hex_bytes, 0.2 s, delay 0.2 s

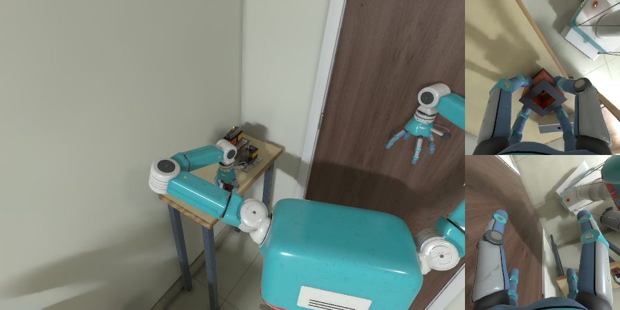R 643 679 876, 0 100 0, -97 0 22, 126, tips 0 -73 123, 72 0 123, 0 72 123, -72 0 123. L -29 952 943, 0 100 -1, 90 0 -43, 49, tips 0 31 124, 30 0 123, 0 -31 124, -31 0 123. Base. Camera 986, 0 63 78, 100 0 0

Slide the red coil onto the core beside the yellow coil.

8008008008008008000008008008008008008008008008008008008007FC8037F5800800800C2F80071E7A973D8007938008D27928D9800792800800800
